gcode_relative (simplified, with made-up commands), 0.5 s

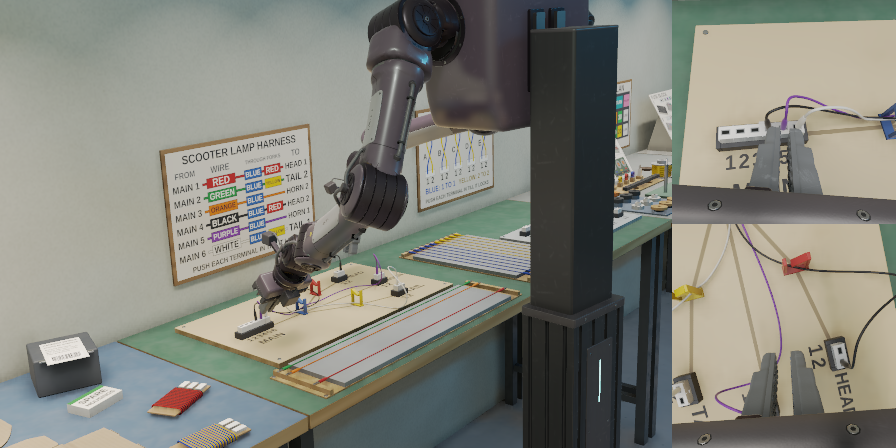R 556 -41 892, 1 26 -97, 100 -4 0, 11. L 458 287 852, 71 -3 -70, -5 -100 0, 6. Base. Camera -939 1242 1442, 75 -62 -24, -65 -76 -5

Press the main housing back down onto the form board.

T2 G91 G1 X12.8 Y-0.9 Z-1.4 A0.0 B0.0 C0.0 S8.0
